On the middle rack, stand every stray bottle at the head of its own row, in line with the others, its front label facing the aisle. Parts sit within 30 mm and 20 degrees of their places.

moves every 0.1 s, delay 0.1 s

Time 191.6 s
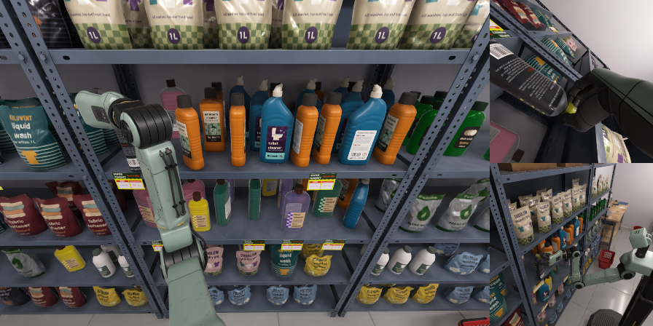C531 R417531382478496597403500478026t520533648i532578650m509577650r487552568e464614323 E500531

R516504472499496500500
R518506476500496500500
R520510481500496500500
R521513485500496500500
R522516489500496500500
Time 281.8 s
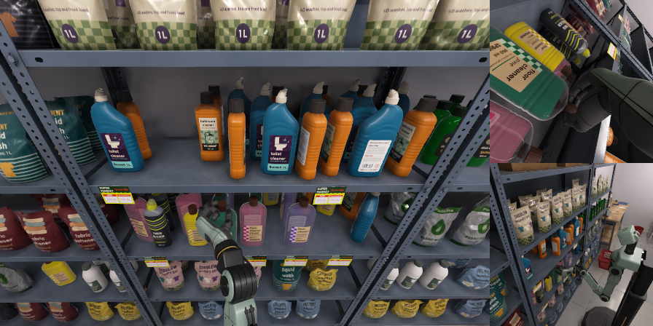C531 R481618373523496597403500523025t520534648i530578649m508578650r486551568e502671245 E500531

R496502502500502500500
R498503501
R500504500
R501504499
R501504499t498518495i499491498m500492497
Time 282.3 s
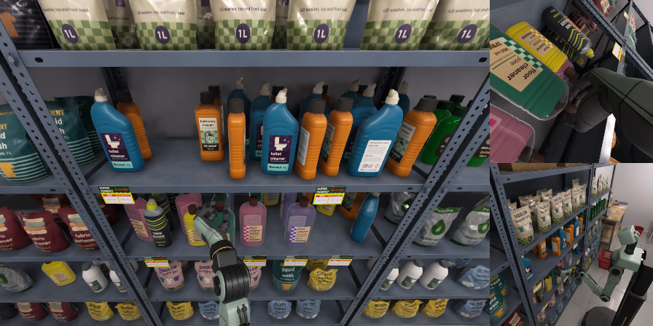C531 R480621374525496597403500525025t520534648i530578649m508578650r486551568e502671244 E500531

Rt499505499i500497499m500497499
Rt501500500i500501500m500501500
Rt501499500
Rt500499500
Rt500499500i500500499m500500499
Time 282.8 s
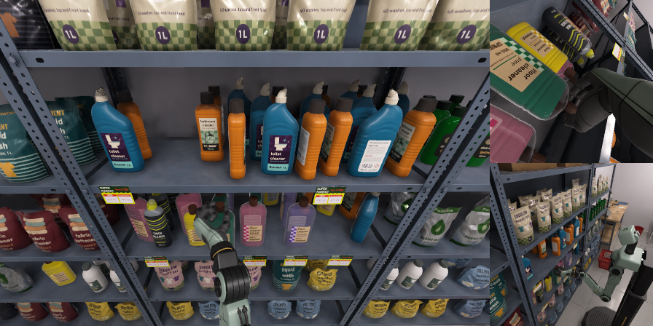C531 R480621374525496597403500525029t520532648i530580650m508580650r486551568e502671244 E500531

Rt500497500i500502500m500502500
Rt500497500i500503500m500503500
Ri500503500m500503500
Rt500495500i500506500m500507500r500498504
Rt500492501i501511500m500511500r501497507
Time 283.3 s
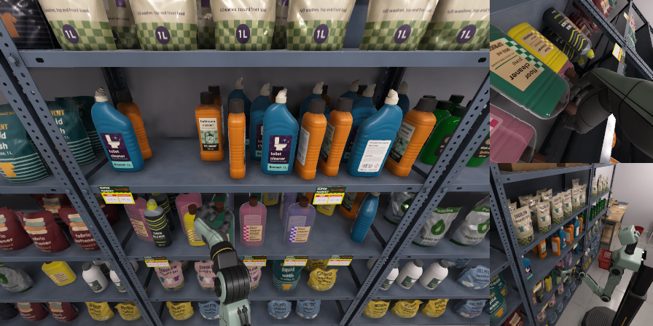C531 R480621374525496597403500525036t519529648i530584650m508584650r486551568e502671244 E500531

Rt500492501i501512500m500509500r501497508
Ri500505500m500504500r500499507
Ri500499500r500500505
Rm500499500
Rt500499500
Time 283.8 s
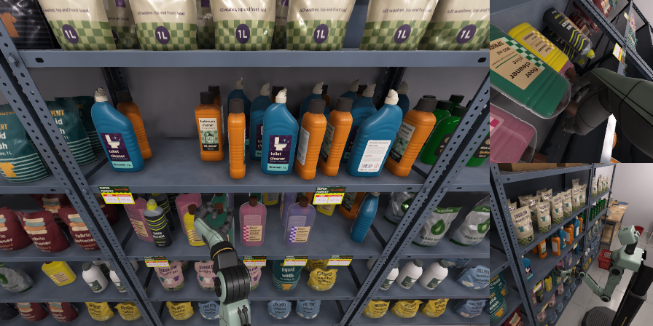C531 R480621374525496597403500525053t519521649i531593650m508593650r486548579e502671244 E500531

Rr500500501
hold
hold
hold
hold
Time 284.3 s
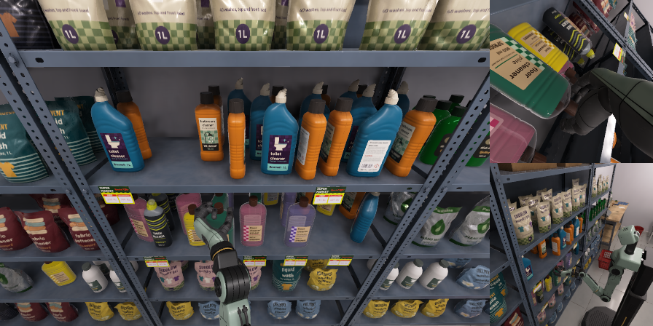C531 R480621374525496597403500525053t519520649i531592650m508593650r487548580e502671244 E500531

hold
hold
hold
hold
hold
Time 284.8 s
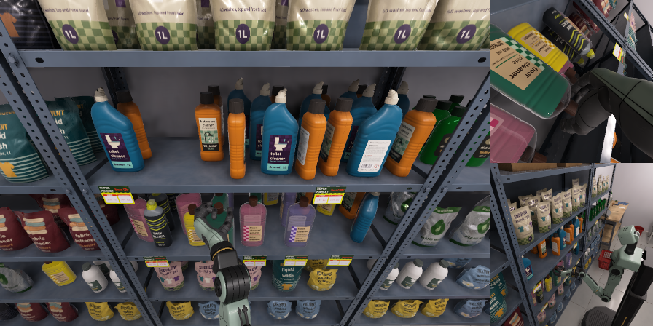C531 R480621374525496597403500525053t519520649i531592650m508593650r487548580e502671244 E500531

R499500497500499500500
R498500493500498500500
R497500487500496500500
R496501482500494500500
R497501480500492500500
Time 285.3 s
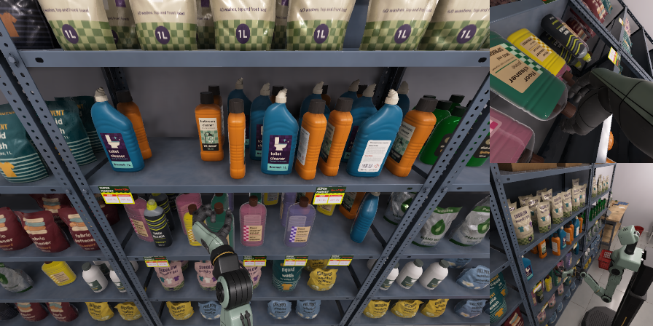C531 R479621370521496598402500521053t519520649i531592650m508593650r487548580e502671241 E500531

R498502480500491500500
R498503481500491500500
R499506484500492500500
R499505489500494500500
R499503494500497500500
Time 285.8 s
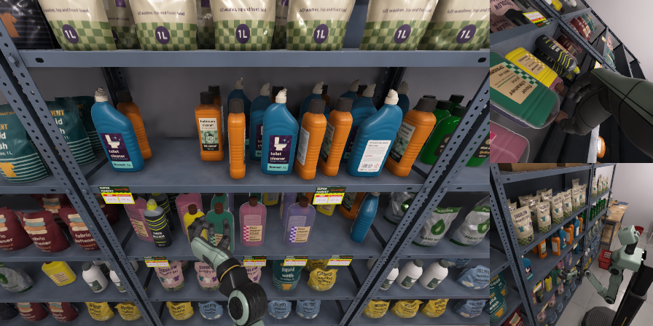C531 R477623360505496600400500505053t519520649i531592650m508593650r487548580e502670232 E500531

hold
hold
R500500500
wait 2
R500500503 B498500500
R500500507 B494500500
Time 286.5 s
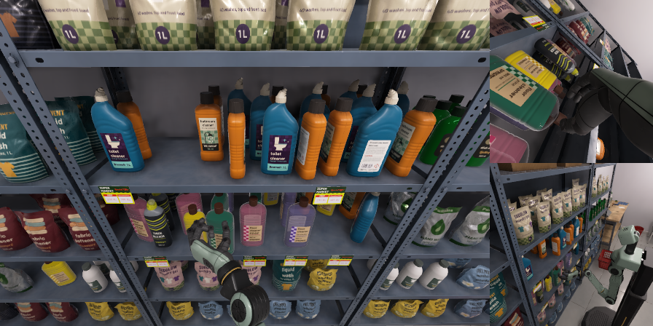C531 R477624359503496600400500503053t519520649i531592650m508593650r487548580e502670231 E500531

R500500509 B491500500
R500500508 B490500500
R500500508 B491500500
R500500507 B493500500
hold
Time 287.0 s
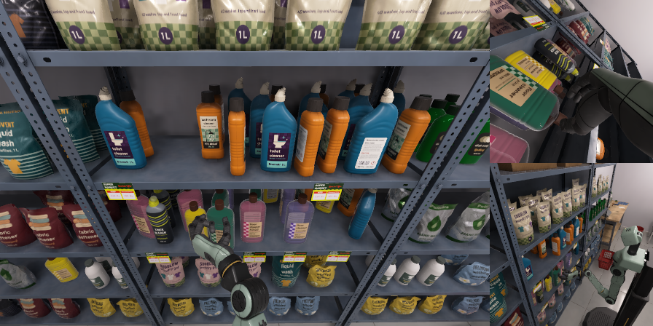C531 R477624364504496600400500504053t519520649i531592650m508593650r487548580e502671236 E500531

hold
hold
hold
hold
hold
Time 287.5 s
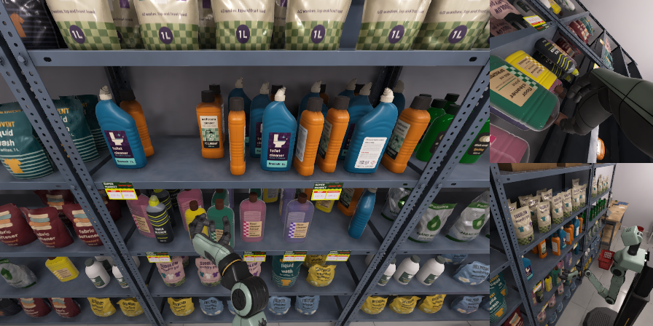C531 R477624364504496600400500504053t519520649i531592650m508593650r487548580e502671236 E500531

R500500497 B502500500
R500500494 B506500500
R500500492 B509500500
R500501492 B510500500
R500500492 B509500500
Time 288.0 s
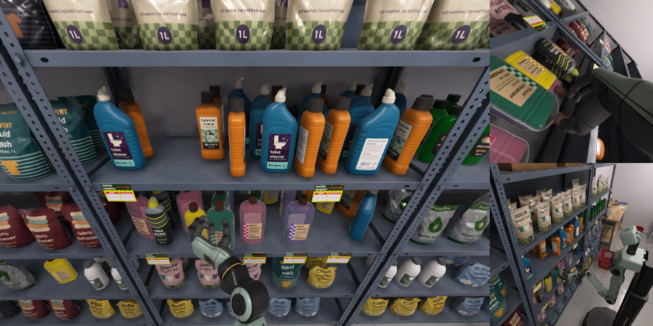C531 R477624361503496600400500503053t519520649i531592650m508593650r487548580e502671233 E500531

R500499494 B506500500
hold
R500500499
hold
hold
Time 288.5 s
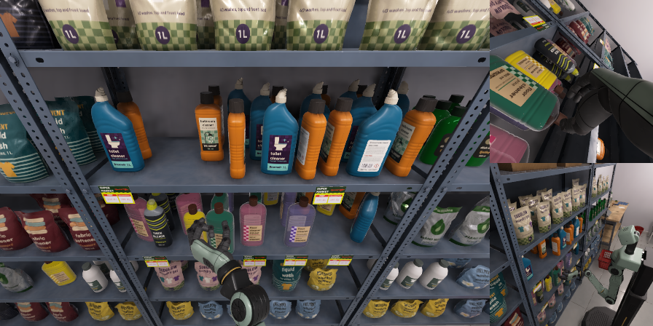C531 R477624359504496600400500504053t519520649i531592650m508593650r487548580e502670231 E500531

hold
R500500501
R500500503 B498500500
R500500506 B494500500
R500499508 B491500500
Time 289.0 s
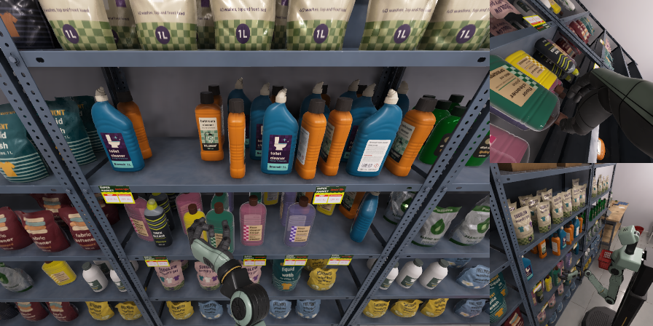C531 R477624360504496600400500504053t519520649i531592650m508593650r487548580e502670231 E500531

R500499508 B490500500
R500500508 B491500500
R500500506 B494500500
hold
hold
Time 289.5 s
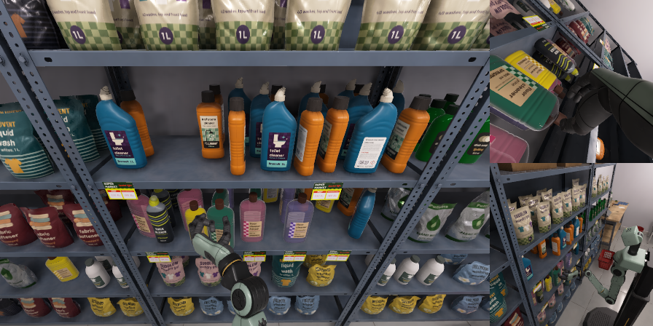C531 R477624364504496600400500504053t519520649i531592650m508593650r487548580e502671236 E500531

hold
R500500498 B501500500
R500500494 B504500500
R500500492 B508500500
R500500492 B510500500
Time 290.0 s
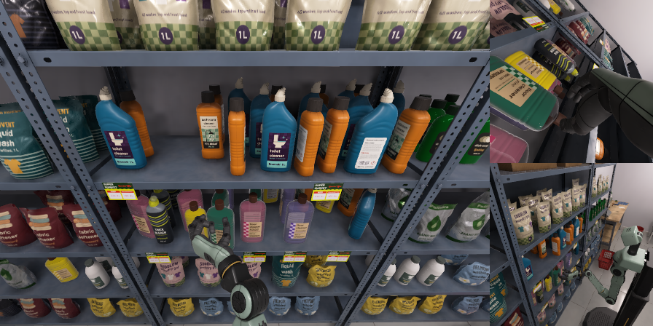C531 R477624363503496600400500504053t519520649i531592650m508593650r487548580e502671235 E500531

R500500492 B510500500
R500500493 B508500500
R500500495 B504500500
hold
hold
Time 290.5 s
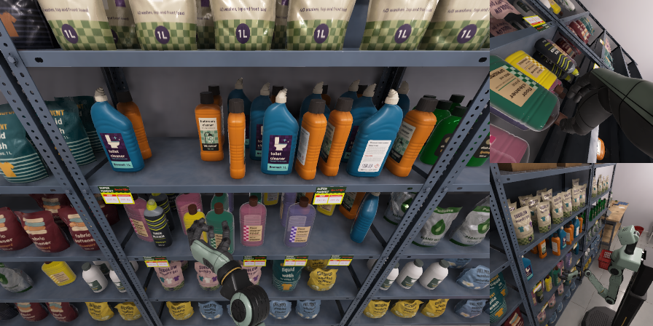C531 R477624359504496600400500504053t519520649i531592650m508593650r487548580e502670230 E500531

hold
hold
R500500501
R500500503 B498500500
R500500506 B494500500
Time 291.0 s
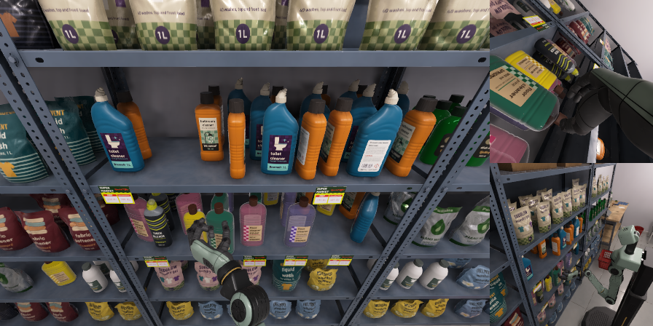C531 R477624359504496600400500504053t519520649i531592650m508593650r487548580e502670230 E500531

R500500508 B491500500
R500499509 B490500500
R500499508 B491500500
R500500505 B494500500
hold
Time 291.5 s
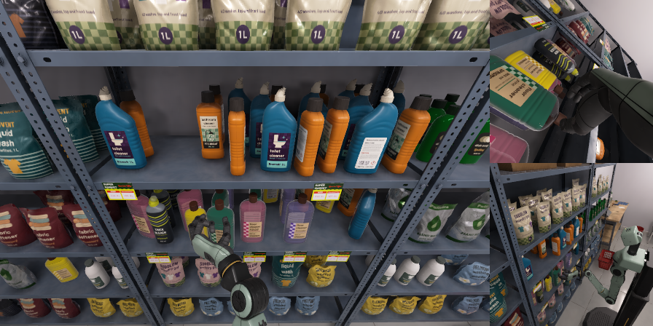C531 R477624364504496600400500504053t519520649i531592650m508593650r487548580e502671236 E500531

R500501501
hold
hold
hold
R500500499
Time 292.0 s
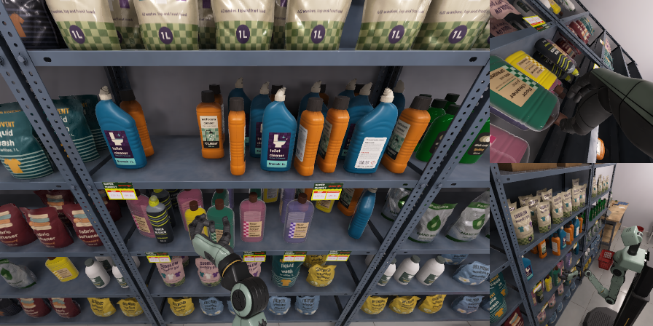C531 R477624364504496600400500504053t519520649i531592650m508593650r487548580e502671236 E500531

R500500497 B503500500
R500500494 B506500500
R500500492 B509500500
R500500491 B510500500
R500500492 B509500500
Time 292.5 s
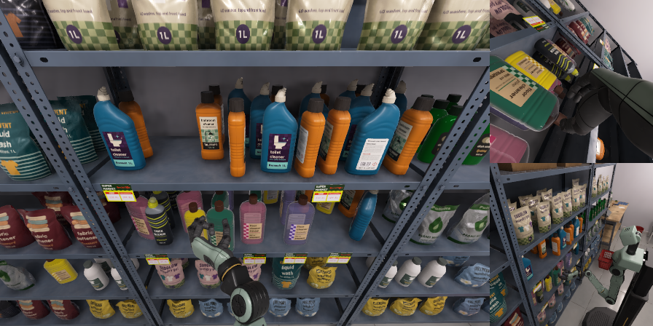C531 R477624361504496600400500504053t519520649i531592650m508593650r487548580e502671232 E500531

R500500495 B506500500
hold
hold
hold
R500500502 B499500500
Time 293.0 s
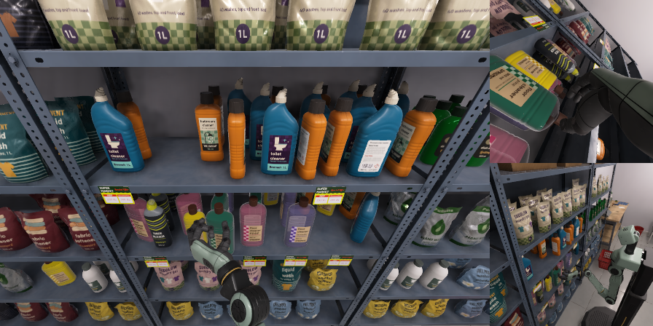C531 R477624359504496600400500504053t519520649i531592650m508593650r487548580e502670230 E500531

R500500506 B496500500
R500500508 B492500500
R500499508 B490500500
R500499508 B490500500
R500500507 B492500500
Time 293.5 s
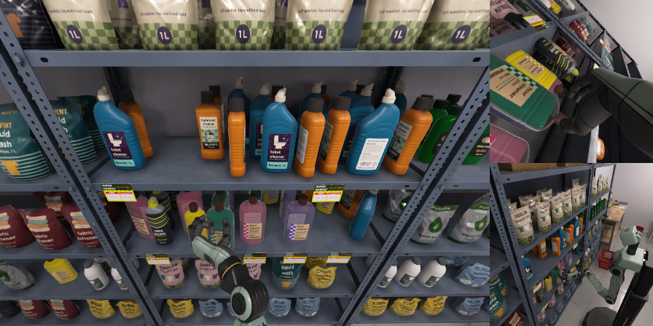C531 R477624363504496600400500504053t519520649i531592650m508593650r487548580e502671235 E500531

R500501505 B496500500
hold
hold
hold
hold
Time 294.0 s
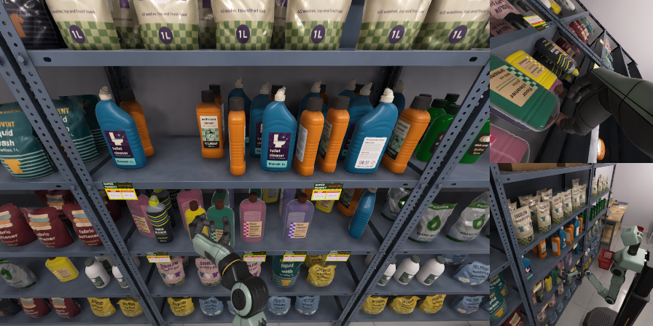C531 R477624364504496600400500504053t519520649i531592650m508593650r487548580e502671236 E500531

R500500499
R500500497 B502500500
R500500494 B506500500
R500500492 B509500500
R500500492 B510500500
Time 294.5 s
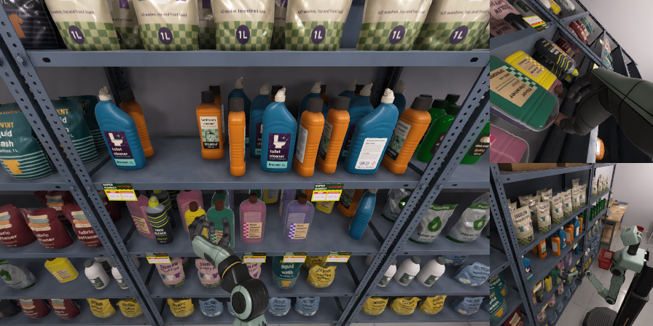C531 R477624362504496600400500504053t519520649i531592650m508593650r487548580e502671234 E500531

R500500492 B509500500
R500500494 B506500500
hold
hold
hold
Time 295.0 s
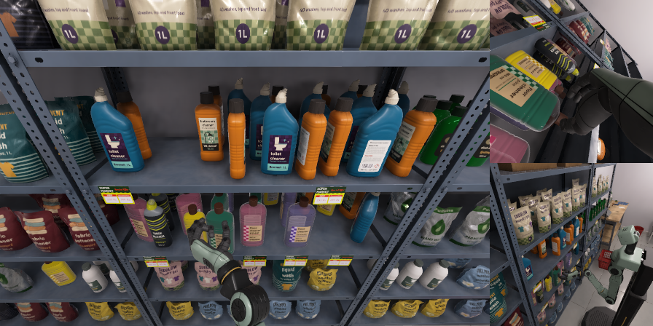C531 R477624359504496600400500504053t519520649i531592650m508593650r487548580e502670231 E500531

R500500502 B499500500
R500500506 B496500500
R500500508 B492500500
R500499508 B490500500
R500499507 B490500500
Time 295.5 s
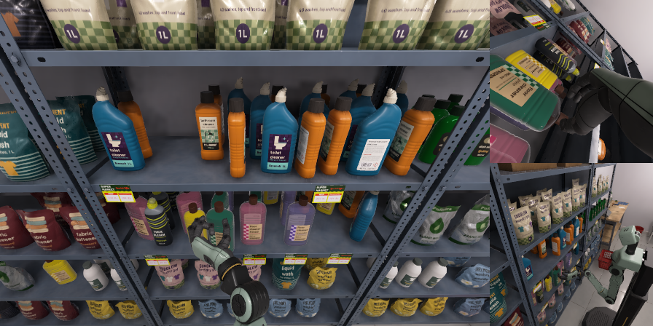C531 R477624362504496600400500504053t519520649i531592650m508593650r487548580e502671233 E500531

R500500507 B493500500
hold
hold
hold
hold
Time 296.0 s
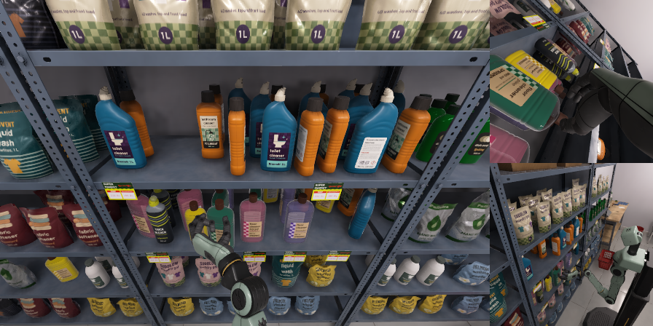C531 R477624364504496600400500504053t519520649i531592650m508593650r487548580e502671236 E500531

hold
R500500499
R500500497 B503500500
R500500493 B507500500
R500500492 B510500500
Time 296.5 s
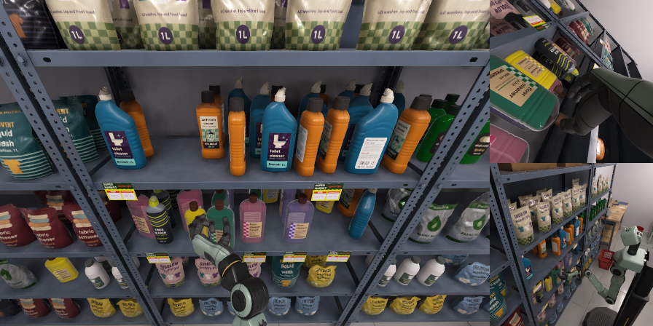C531 R477624363504496600400500504053t519520649i531592650m508593650r487548580e502671235 E500531

R500501492 B510500500
R500500493 B508500500
R500499495
hold
hold
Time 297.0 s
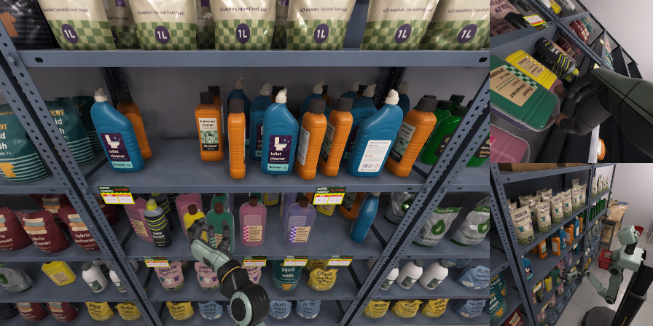C531 R477624359504496600400500504053t519520649i531592650m508593650r487548580e502670231 E500531

hold
hold
R503500500t500498500i500502500m500502500
R508500500t500495500i500505500m500505500
R518500500500499500500
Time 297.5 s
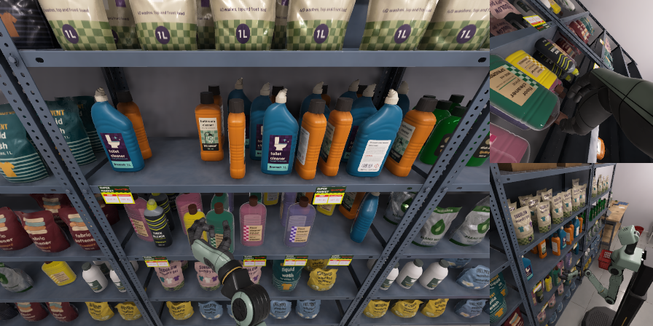C531 R477624359503496600400500503055t519519649i531593650m508594650r487548580e502670231 E500531

R527501501500498500500
R536501501500498500500
R542501501500498500500
R546502502500498500500
R548502502500498500500
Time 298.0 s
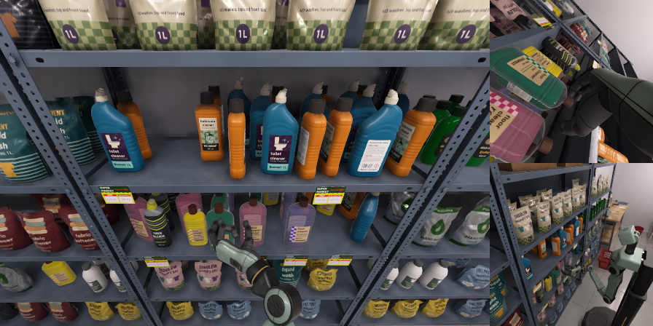C531 R496625360499496600400500499062t519516649i531597650m508597650r487548580e501671236 E500531

R549502502500498500500
R551502502500498500500
R552502502499498500500
R552501502499498499500
R552501502500498499500
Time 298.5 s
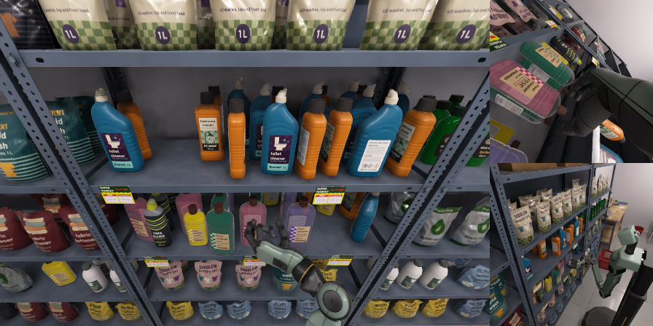C531 R523626360493496600400500493063t519515649i531597650m508597650r487548580e510670249 E500531

R552502501500498500500
R552502501499498500500
R552502502499498500500
R552502503499498500500
R552502502500498500500
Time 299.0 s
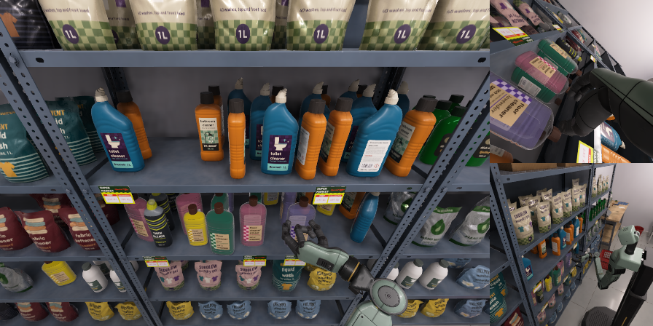C531 R552626361488496599401500488063t519515649i531597650m508597650r487548580e528665260 E500531

R551501503500498500500
R548501505
R540500507499499499500
R531500508
R520499508499500500500
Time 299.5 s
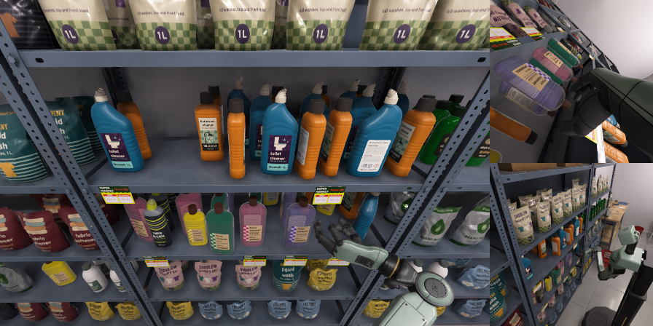C531 R577627363483495599401500483063t519515649i531597650m508597650r487548580e548656268 E500531

R510499505
R504500502
R501500501
hold
hold
hold
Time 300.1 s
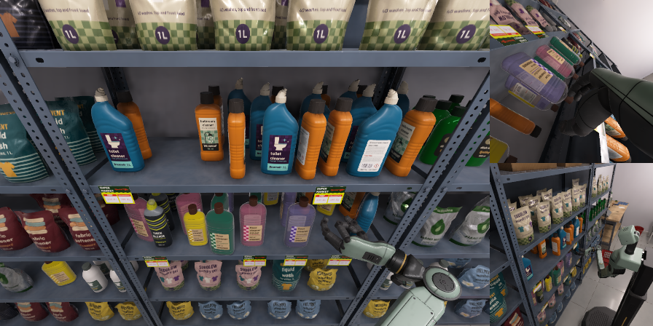C531 R582627365484496599401500484063t519515649i531597650m508597650r487548580e553652271 E500531

R500500498 B501500500
R500500495 B504500500
R500500493 B507500500
R500500492 B509500500
R500500490 B511500500
R500500487 B513500500
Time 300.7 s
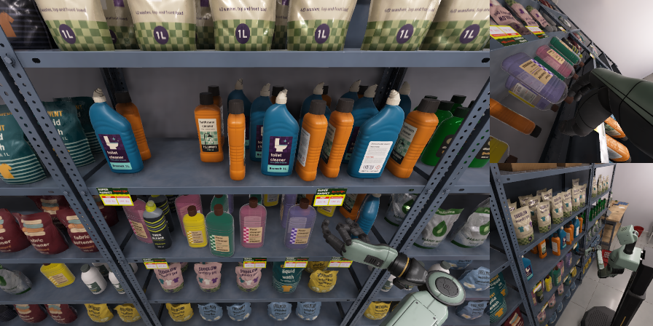C531 R582627362484496599401500484063t519515649i531597650m508597650r487548580e552653269 E500531

R499500486 B514500500
R499500487 B514500500
R500500487 B514500500
R500500487 B513500500
R500500489 B512500500
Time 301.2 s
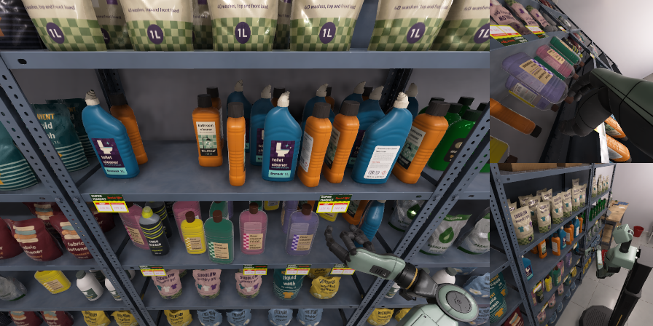C531 R582627354484496599401500484063t519515649i531597650m508597650r487548580e551655265 E500531

R500500491 B509500500
R500500493 B507500500
R500499495 B504500500
hold
hold
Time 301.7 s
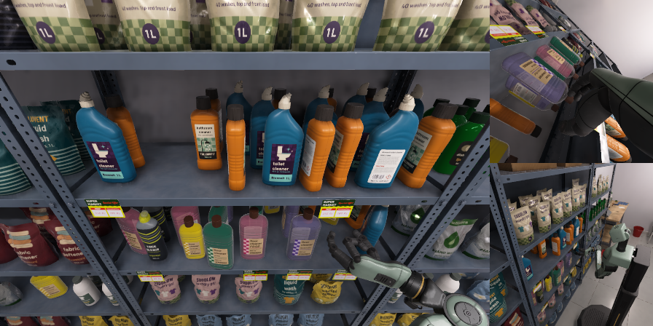C531 R582627350484496599401500484063t519515649i531597650m508597650r487548580e550656263 E500531

R501499502
R504499507500499500500
R508499515
R512498522500498500500
R516496528500497500500
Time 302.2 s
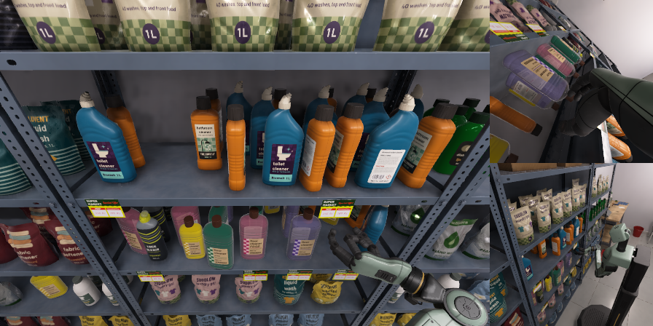C531 R584626353483496598402500483063t519515649i531597650m508597650r487548580e552654265 E500531

R518496533500497500500
R517496538500498500500
R513496541499499500500
R504497544499501499500
R495498545499504499500
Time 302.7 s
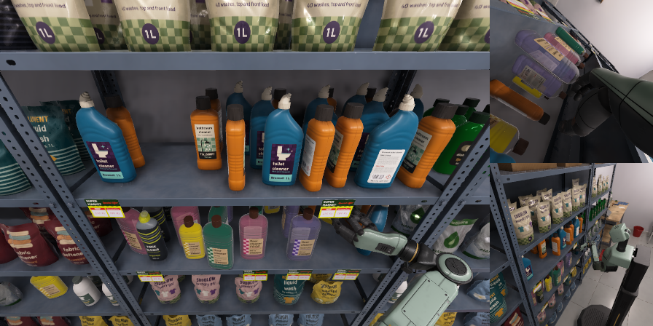C531 R592624372477495597403499477063t519515649i531597650m508597650r487548580e564640279 E500531

R487500542500506500500
R482501539500507500500
R482501532500507500500
R486500525500506500500
R491500516500504500500
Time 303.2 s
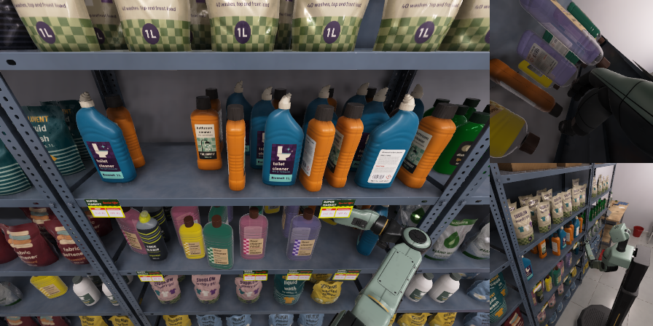C531 R586624395486496599401500486063t519515649i531597650m508597650r487548580e560637288 E500531

R495500508
R497501503500501500500
hold
hold
hold
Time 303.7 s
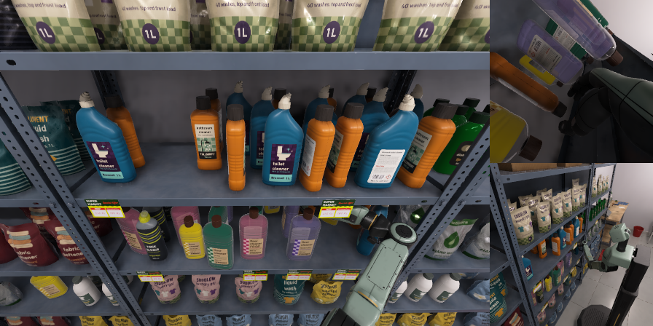C531 R583624400490496599401500490063t519515649i531597650m508597650r487548580e558638290 E500531

R499500502
R498500505500501500500
R495499512500502500500
R492500518500503500500
R490500523500504500500
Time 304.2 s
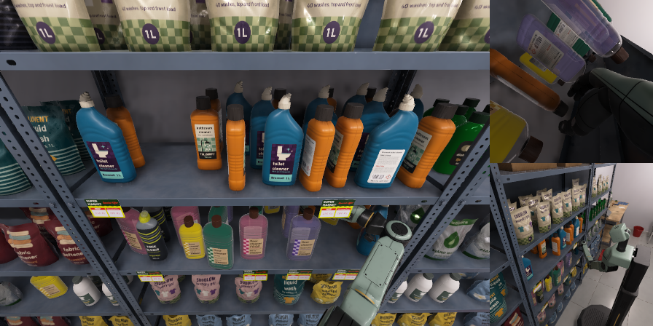C531 R582624404492496600400500492063t519515649i531597650m508597650r487548580e557638291 E500531

R489500525500504500500t500503500i500498500m500498500
R489499523500504500500t500507500i500495500m500495500
R491499519500503500500t500510500i500492500m500492500
R494499512500502500500t500511500i500490500m500490500
R497499506t500511500i500489500m500489500
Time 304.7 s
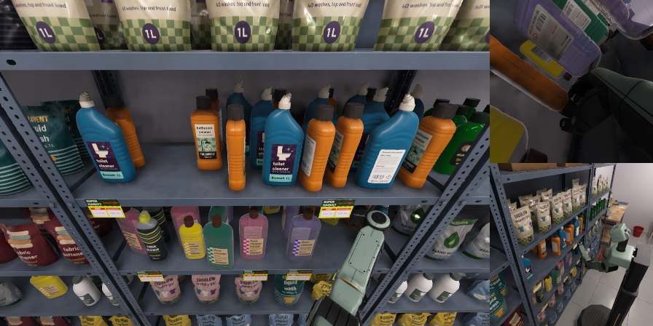C531 R577624416498496600400500498049t519523649i531591650m508591650r487548580e553637296 E500531

R499499503500501500500t500509500i500489500m500489500
Rt501505499i499498500m500498499r500500499
Rt501517495i499495498m500495497r500500497
Rt502528491i498491497m499491495r500500496
Rt502527492i499488497m499488496
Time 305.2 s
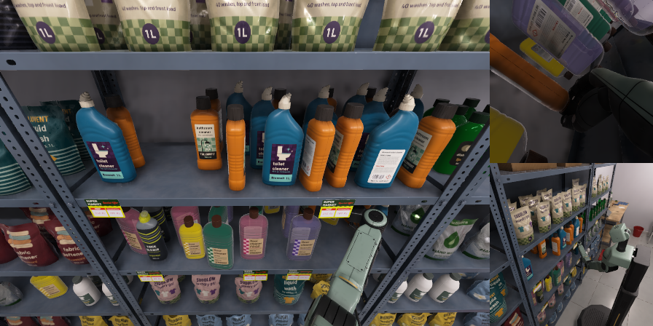C531 R576624417499496600400500499037t520529648i531585650m508585649r487548578e552637296 E500531

Rt502527492i498485497m499485496r500500496
hold
Rr500500497
Rt503528492r500501497
R499498500
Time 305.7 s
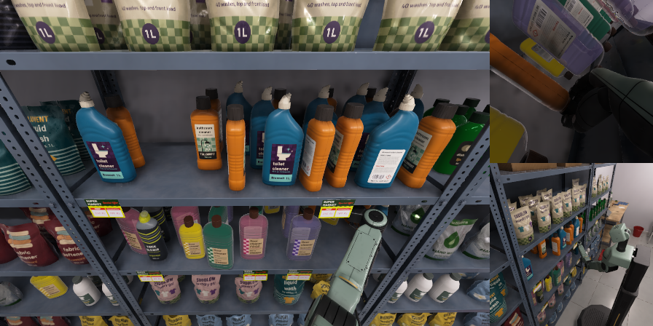C531 R576624417499496600400500499036t519529648i530585650m508585650r487548573e552637296 E500531

Rr500501497
hold
Rr500501497
hold
R500497500
